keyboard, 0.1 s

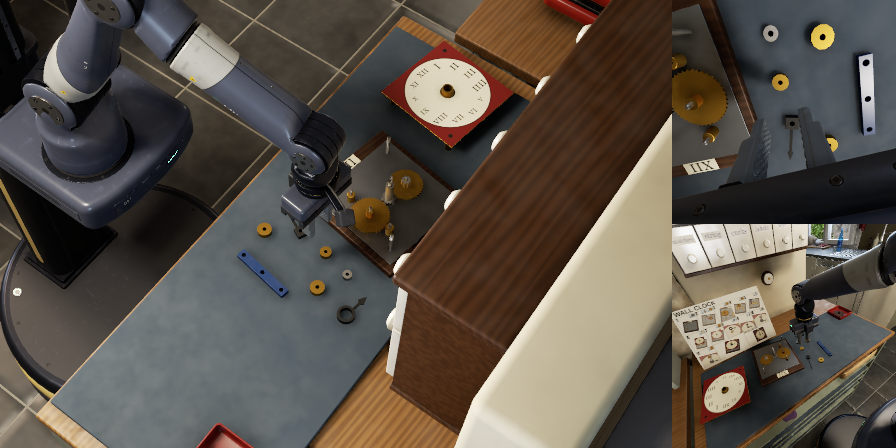R -11 1379 793, 1 100 1, -67 1 -74, 29. Base. Camera 1478, 1 87 50, 100 -1 0

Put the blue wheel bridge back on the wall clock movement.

> a20 f2 s11
